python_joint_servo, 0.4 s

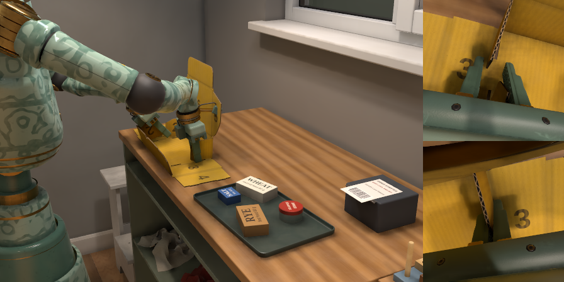R joints 63 27 -83 82 81 -88 84, 506 -139 16, 15 0 -99, 0 -100 0, 3. L joints 35 24 -64 102 28 -90 93, 486 88 29, 64 -3 -77, -1 -100 3, 29. Torso joints 382. Base. Camera -20 -1463 605, 37 86 -35, 91 -41 -3
right.servo_j([1.103, 0.473, -1.452, 1.439, 1.420, -1.533, 1.461])
right.gripper.move(0.003)
left.servo_j([0.609, 0.416, -1.122, 1.785, 0.495, -1.565, 1.627])
left.gripper.move(0.029)
torso.move(0.382)
base.move(0.000, 0.000, 0.000)

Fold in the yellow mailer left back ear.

right.servo_j([1.111, 0.470, -1.448, 1.431, 1.449, -1.550, 1.458])
right.gripper.move(0.000)
left.servo_j([0.621, 0.409, -1.133, 1.732, 0.461, -1.512, 1.611])
left.gripper.move(0.000)
torso.move(0.381)
